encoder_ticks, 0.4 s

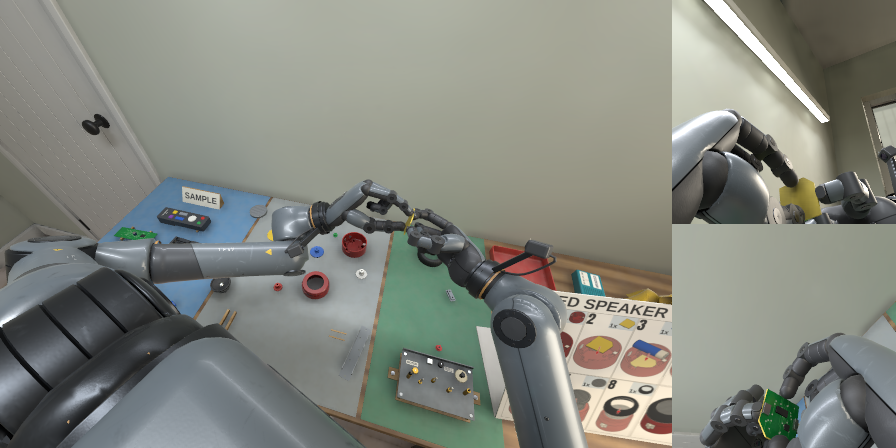R joints 8 13 -33 123 57 -46 83, 458 133 1149, -25 95 17, 86 30 -41, 19, tips 17 22 108, 26 69 109, 6 44 65, -13 42 57. L joints -8 68 -28 123 28 41 53, 460 146 1155, 28 -94 -18, -50 2 -87, 6, tips 17 -32 123, 25 -64 125, 6 -44 67, -13 -40 59. Torso joints 762. Base. Camera 115 45 1515, 55 38 -74, 57 -82 0
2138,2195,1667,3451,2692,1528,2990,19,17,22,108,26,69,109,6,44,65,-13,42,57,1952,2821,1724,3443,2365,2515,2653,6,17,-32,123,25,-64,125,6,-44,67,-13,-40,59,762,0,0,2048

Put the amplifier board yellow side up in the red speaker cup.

2139,2194,1665,3451,2689,1528,2992,24,17,17,108,26,74,109,6,44,65,-13,42,57,1953,2820,1723,3443,2365,2513,2652,0,18,-39,121,24,-56,123,6,-44,65,-13,-41,58,762,0,0,2048
